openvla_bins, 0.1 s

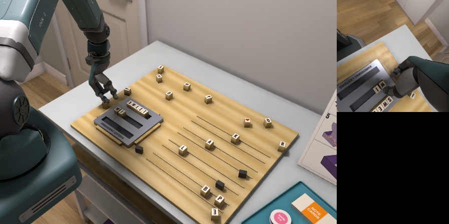R -199 -49 1157, 53 81 25, -69 24 68, 18, tips 15 24 125, 16 70 125, 6 44 74. Base. Camera 1627, -1 -74 -68

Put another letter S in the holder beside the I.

125 126 130 145 149 150 49 128 128 128 128 128 128 128 128 128 128 128 128
